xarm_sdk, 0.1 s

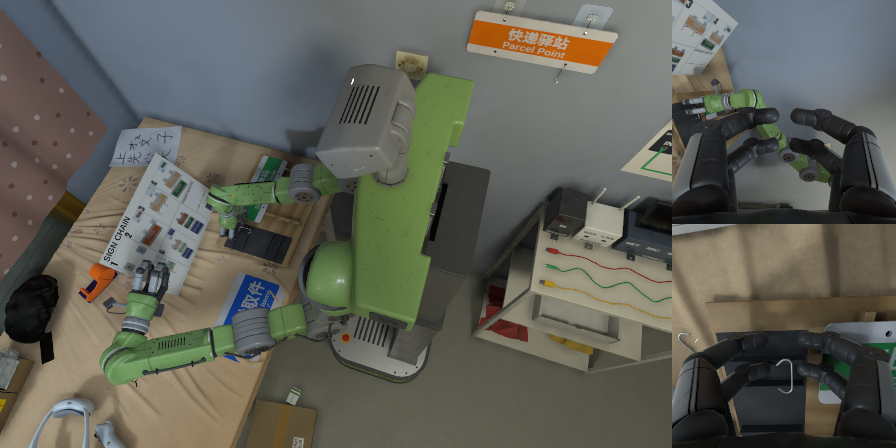R 615 -61 23, 9 1 -100, -3 -100 -1, 28, tips 18 -22 131, 18 22 131, -18 22 131, -18 -23 130. L 576 231 437, 19 -98 -7, -22 -11 97, 11, tips 18 14 131, 18 -13 131, -18 -13 131, -18 14 131. Base. Camera -43 409 1416, 19 -38 -90, -95 -31 -7
right.set_servo_cartesian([614.8, -61.4, 23.3, -179.5, -5.1, -1.7])
right.set_gripper_position(190)
right.move_thumb(18.4, -22.2, 130.9)
right.move_index(18.4, 22.1, 130.8)
right.move_middle(-18.4, 22.4, 130.6)
right.move_ring(-18.4, -22.5, 130.5)
left.set_servo_cartesian([576.2, 231.0, 436.8, 94.1, -13.8, 10.0])
left.set_gripper_position(71)
left.move_thumb(18.4, 13.7, 130.6)
left.move_index(18.4, -12.9, 130.7)
left.move_middle(-18.4, -12.9, 130.6)
left.move_ring(-18.4, 13.8, 130.9)
base.move(0.0, 0.0, 0.0)

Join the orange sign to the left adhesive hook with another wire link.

right.set_servo_cartesian([614.8, -61.3, 22.7, -179.4, -5.1, -1.7])
right.set_gripper_position(126)
right.move_thumb(18.4, -17.8, 130.9)
right.move_index(18.4, 16.9, 130.8)
right.move_middle(-18.4, 17.3, 130.5)
right.move_ring(-18.4, -17.6, 130.5)
left.set_servo_cartesian([576.4, 231.1, 436.7, 94.1, -13.8, 10.0])
left.move_index(18.4, -13.5, 130.8)
left.move_middle(-18.4, -13.3, 130.7)
left.move_ring(-18.4, 13.3, 130.9)
base.move(0.1, 0.0, 0.0)
